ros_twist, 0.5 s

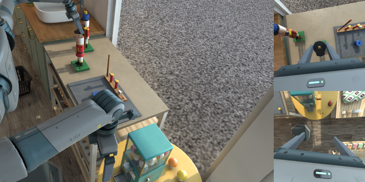R 408 -495 483, 0 0 -100, 0 -100 0, 128. L 514 632 335, 34 7 -94, 21 -98 0, 57. Base. Camera 284 -872 1168, 35 66 -67, 93 -33 16

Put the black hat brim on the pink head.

right_twist: {linear: {x: 0.000, y: 0.000, z: 0.000}, angular: {x: 0.00, y: 0.00, z: 0.00}}
right_gripper: {position: 0.128}
left_twist: {linear: {x: 0.000, y: 0.000, z: -0.061}, angular: {x: 0.00, y: 0.00, z: 0.00}}
left_gripper: {position: 0.047}
cmd_vel: {linear: {x: 0.000, y: 0.000}, angular: {z: 0.000}}
